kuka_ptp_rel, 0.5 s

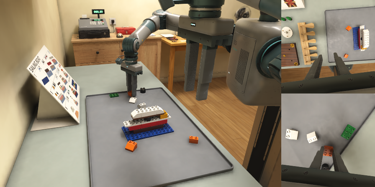R joints 101 41 -112 110 -87 73 25, 572 -213 824, 0 0 -100, 66 -75 0, 31. L joints 132 69 -96 130 124 -106 86, 373 349 1093, 0 0 -100, 37 -93 0, 43. Torso joints 607. Camera 487 804 1295, 3 -91 -42, -100 -4 0

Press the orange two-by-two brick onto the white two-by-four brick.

R: PTP_REL {A1 4.73, A2 -8.57, A3 4.08, A4 2.24, A5 5.88, A6 2.84, A7 14.68}
R: GRIP(0.5)
L: PTP_REL {A1 -0.01, A2 -0.06, A3 -0.01, A4 -0.04, A5 0.00, A6 0.00, A7 0.01}
